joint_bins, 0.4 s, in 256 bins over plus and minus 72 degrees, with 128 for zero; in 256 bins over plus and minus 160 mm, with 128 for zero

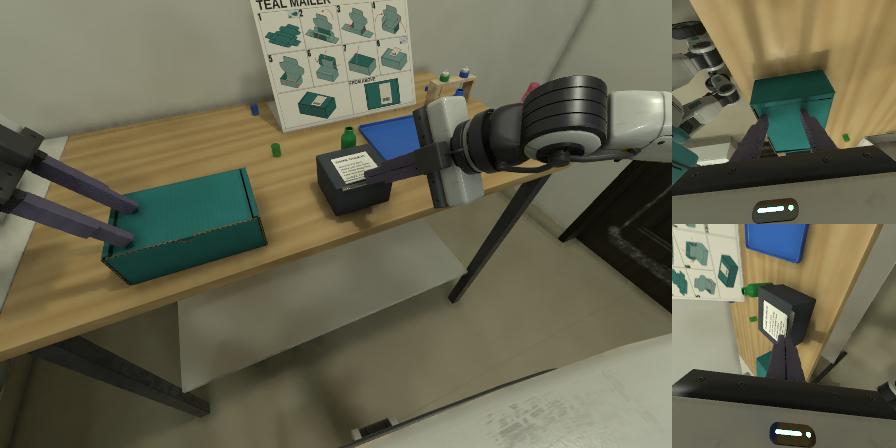R joints 112 76 -111 135 -115 45 -32, 481 -195 101, 65 39 -66, -69 -6 -72, 0. L joints 92 55 -83 90 -65 80 -51, 505 201 90, 3 -50 -86, 100 7 -1, 59. Torso joints 235. Base. Head -17 49. Camera 143 -23 402, 63 -19 -75, -29 -96 0

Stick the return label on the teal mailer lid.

133 125 133 124 140 132 122 0 128 128 128 128 128 128 128 119 128 128 128 128 128 128
